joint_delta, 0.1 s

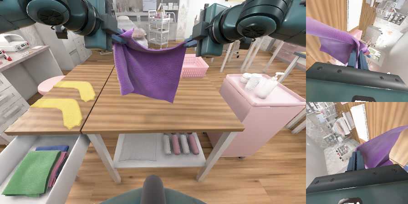R joints 110 50 -85 116 61 -60 -20, 546 -116 1171, 83 33 -44, -49 5 -87, 3. L joints 115 48 -88 114 67 -59 -27, 540 101 1187, 81 -37 -46, 48 -5 88, 7. Torso joints 343. Base. Head 0 40. Camera 114 0 1281, 77 0 -64, 0 -100 0

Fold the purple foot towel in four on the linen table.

R514497499491529487459498 L498515492513504514537499 B500500500
